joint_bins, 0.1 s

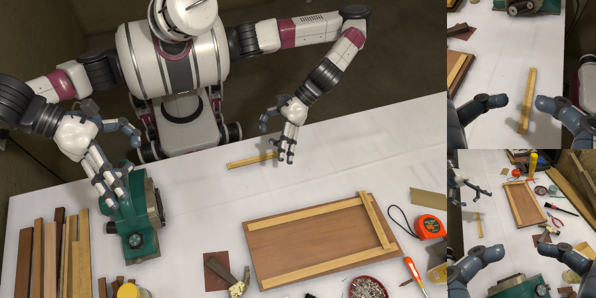R joints 149 56 109 103 124 70 -108, 629 -136 358, 32 75 -59, 94 -30 13, 38, tips 0 -29 129, 23 103 129, 0 27 130, -23 103 129. L joints -4 95 -127 135 126 55 -131, 516 198 133, 19 -71 -68, -98 -15 -11, 31, tips 0 25 129, 23 -100 132, 0 -23 130, -23 -100 132. Torso joints 25. Camera 973 -46 873, -52 13 -85, 27 96 -2

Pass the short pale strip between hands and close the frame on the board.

128 128 128 128 128 128 128 77 128 128 128 128 128 128 128 128 128 128 128 128 122 127 124 127 129 124 115 63 128 128 128 128 128 128 128 128 128 128 128 128 128
